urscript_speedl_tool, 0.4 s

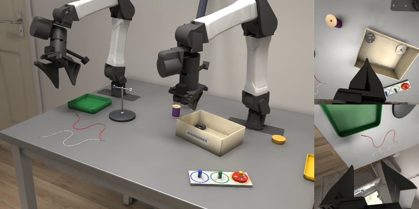R -319 339 1015, 6 83 -55, 89 -29 -34, 75. L 137 357 885, 5 99 14, 79 4 -61, 0. Camera 1257, 2 37 93, 100 -4 0

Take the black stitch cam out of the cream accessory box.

speedl(in_tool([0.000, 0.000, 0.000, 0.00, 0.00, 0.00]), a=5) # right
rq_move(0) # right
speedl(in_tool([0.020, -0.031, 0.037, -0.10, 0.10, 0.17]), a=5) # left
rq_move(255) # left
